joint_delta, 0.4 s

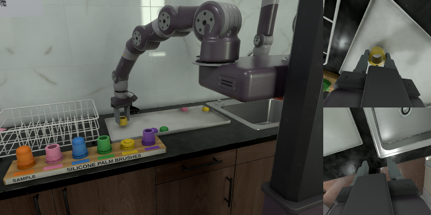R joints 6 11 49 115 -3 -2 3, 334 -217 199, 13 -1 -99, -11 -99 0, 55. L joints 22 85 10 41 0 40 0, 559 393 46, 5 2 -100, 38 -93 0, 46. Torso joints 917. Base. Camera -492 554 451, 89 -32 -31, -34 -94 -2

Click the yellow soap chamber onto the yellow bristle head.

R499500500500500500500500 L543278625718506379494486 B500500500
